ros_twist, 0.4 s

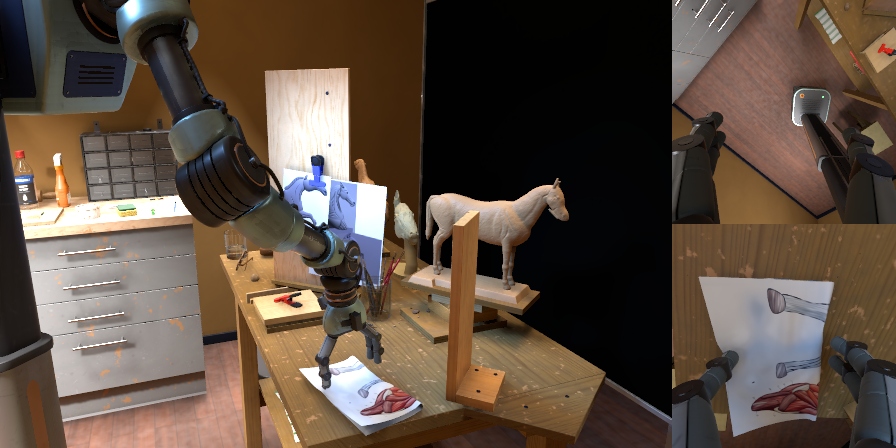R 277 -474 823, 12 -6 -99, 87 -47 13, 101, tips 0 -60 146, 12 59 147, -12 58 147. L 314 326 1378, 0 0 -100, 0 -100 0, 126, tips 0 75 145, 12 -74 147, -12 -74 147. Camera -561 -846 1353, 87 42 -25, 43 -90 -1

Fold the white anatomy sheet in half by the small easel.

right_twist: {linear: {x: 0.003, y: -0.001, z: -0.002}, angular: {x: 0.00, y: 0.00, z: 0.00}}
right_gripper: {position: 0.108}
right_thumb: {thumb_x: 0.000, thumb_y: 0.000, thumb_z: 0.000}
right_index: {index_x: 0.000, index_y: 0.000, index_z: 0.000}
right_middle: {middle_x: 0.000, middle_y: 0.000, middle_z: 0.000}
left_twist: {linear: {x: 0.001, y: -0.001, z: 0.000}, angular: {x: 0.00, y: 0.00, z: 0.00}}
left_gripper: {position: 0.126}
left_thumb: {thumb_x: 0.000, thumb_y: 0.000, thumb_z: 0.000}
left_index: {index_x: 0.000, index_y: 0.000, index_z: 0.000}
left_middle: {middle_x: 0.000, middle_y: 0.000, middle_z: 0.000}
